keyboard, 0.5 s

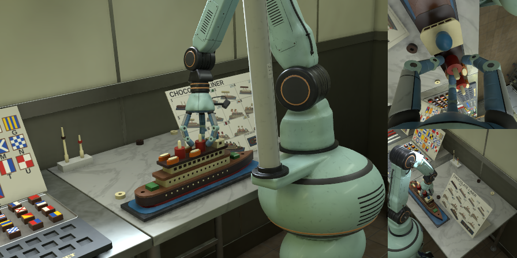R -7 460 1332, -4 96 -26, -11 -26 -96, 41, tips 0 -27 146, 25 15 146, -26 15 146. Base. Camera 1430, -2 30 95, 100 6 0

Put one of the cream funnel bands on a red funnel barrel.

> a1 r21 z5 index -1 -1 0 middle 3 -1 0
